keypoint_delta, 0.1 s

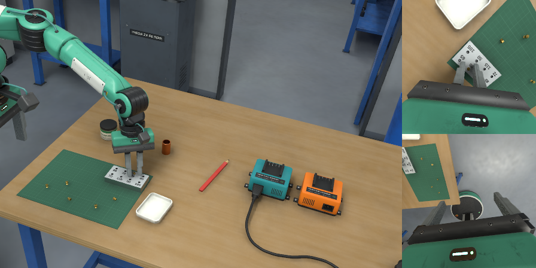R -338 543 651, 0 100 0, -25 0 -97, 110. L -119 808 921, 6 98 -19, -96 0 -29, 18. Camera 1703, 5 58 81, 100 -9 0

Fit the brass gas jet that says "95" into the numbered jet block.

R500500500500500500500500500 L500499500500499500500499500
